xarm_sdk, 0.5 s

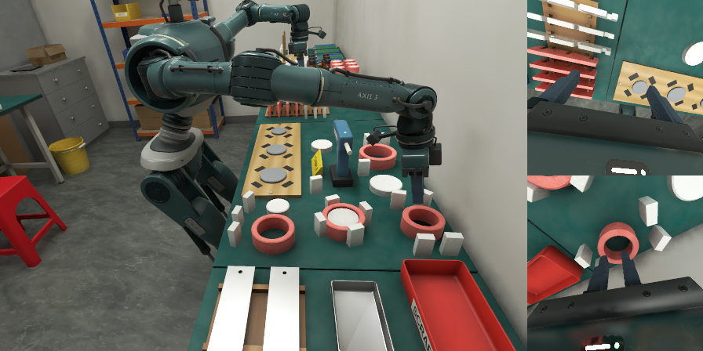R 630 -363 99, 19 -8 -98, 33 94 -1, 22. L 373 309 207, 2 -1 -100, 1 -100 1, 110. Base. Camera 387 -942 513, -14 84 -52, 99 11 -8
right.set_servo_cartesian([629.8, -363.2, 99.4, -179.4, 11.7, 160.7])
right.set_gripper_position(172)
left.set_servo_cartesian([372.9, 309.1, 206.8, 179.2, -1.0, 0.5])
left.set_gripper_position(850)
base.move(0.0, 0.0, 0.0)

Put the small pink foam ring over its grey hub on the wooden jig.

right.set_servo_cartesian([651.5, -365.9, 34.7, -179.3, 11.6, 160.7])
left.set_servo_cartesian([373.1, 309.0, 206.7, 179.2, -1.0, 0.5])
base.move(0.1, 0.1, 0.0)
